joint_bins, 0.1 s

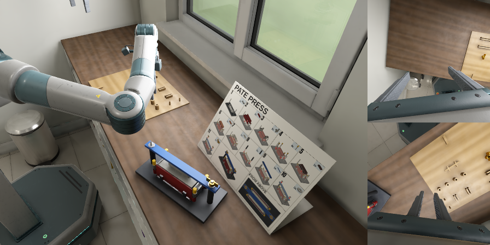R joints 66 67 -54 112 -94 105 100, 521 -437 134, -1 0 -100, 86 52 -1, 33. L joints 108 36 -93 81 103 -101 45, 676 256 292, 0 0 -100, 0 -100 0, 128. Torso joints 654. Base. Camera -72 -1119 795, 56 48 -68, 65 -76 0

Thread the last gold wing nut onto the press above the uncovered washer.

137 117 115 125 128 126 125 66 128 128 128 128 128 128 128 255 127 128 128 128
